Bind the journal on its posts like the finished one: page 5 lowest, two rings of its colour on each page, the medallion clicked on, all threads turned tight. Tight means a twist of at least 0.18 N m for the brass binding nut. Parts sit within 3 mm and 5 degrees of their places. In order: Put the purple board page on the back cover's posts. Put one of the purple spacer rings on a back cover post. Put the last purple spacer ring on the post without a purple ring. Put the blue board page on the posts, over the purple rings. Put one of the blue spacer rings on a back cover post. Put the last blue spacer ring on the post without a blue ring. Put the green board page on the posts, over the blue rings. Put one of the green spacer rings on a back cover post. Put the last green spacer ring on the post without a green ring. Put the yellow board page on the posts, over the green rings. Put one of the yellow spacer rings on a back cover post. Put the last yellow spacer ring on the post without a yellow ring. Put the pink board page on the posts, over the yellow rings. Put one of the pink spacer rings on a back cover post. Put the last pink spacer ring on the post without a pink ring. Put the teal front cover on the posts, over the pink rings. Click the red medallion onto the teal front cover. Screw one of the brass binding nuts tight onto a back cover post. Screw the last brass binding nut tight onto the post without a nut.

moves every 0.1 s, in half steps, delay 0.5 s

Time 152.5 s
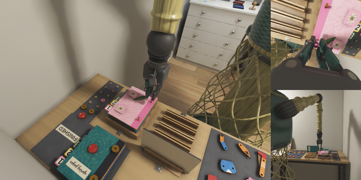C546 R516614352500600500415500552015e526438365

hold
hold
R500510500
R500520500
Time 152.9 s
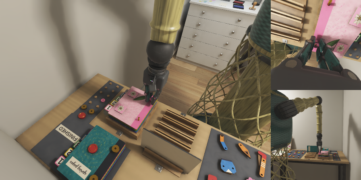C546 R517618352500600500415500552015e526442363

R500518500
R500506500499500501510
hold
R503498500500500500500
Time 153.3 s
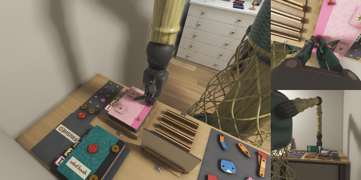C546 R517619352500600500415500552015e526442362

hold
R499500499
hold
hold
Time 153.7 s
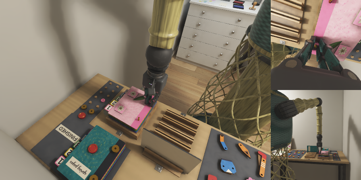C546 R517622352500600500415500552020e526444361

hold
R497472500
R486450503500500500509
R453458510
